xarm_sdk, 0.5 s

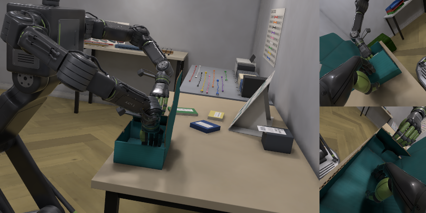R 449 -41 777, 0 0 -100, -12 99 0, 48, tips 15 18 124, 21 82 125, 4 80 125, -12 83 122, -28 85 109. L 415 146 866, 3 -24 -97, -12 96 -24, 31, tips 15 -23 125, 21 -69 125, 4 -70 125, -13 -70 122, -27 -73 110. Base. Camera 764 -1269 1293, -22 94 -26, 96 25 11
right.set_servo_cartesian([449.3, -41.0, 777.0, -180.0, 0.2, -172.8])
right.set_gripper_position(424)
right.move_thumb(15.2, 17.9, 123.9)
right.move_index(21.0, 81.6, 124.9)
right.move_middle(4.1, 80.0, 124.8)
right.move_ring(-12.2, 83.3, 121.5)
right.move_little(-27.8, 85.5, 109.0)
left.set_servo_cartesian([415.0, 146.1, 866.3, -166.3, -0.2, -172.7])
left.set_gripper_position(278)
left.move_thumb(14.7, -22.9, 124.7)
left.move_index(20.9, -68.7, 125.2)
left.move_middle(4.3, -70.0, 125.3)
left.move_ring(-12.6, -70.5, 121.6)
left.move_little(-27.5, -72.8, 109.5)
base.move(0.0, 0.0, 0.0)

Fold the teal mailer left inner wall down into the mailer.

right.set_servo_cartesian([446.9, -45.4, 766.0, -179.3, -0.2, -172.6])
right.set_gripper_position(487)
right.move_thumb(14.6, 11.6, 124.5)
right.move_index(20.9, 81.7, 125.2)
right.move_middle(4.3, 82.5, 125.6)
right.move_ring(-12.2, 82.5, 121.4)
right.move_little(-27.8, 85.7, 109.0)
left.set_servo_cartesian([417.9, 120.3, 834.9, -169.8, -0.2, -172.8])
left.set_gripper_position(286)
left.move_thumb(14.7, -23.0, 124.7)
left.move_index(20.7, -69.7, 125.4)
left.move_middle(4.3, -70.3, 125.4)
left.move_ring(-12.8, -70.6, 121.6)
left.move_little(-28.0, -73.2, 108.8)
base.move(0.0, -0.1, 0.0)
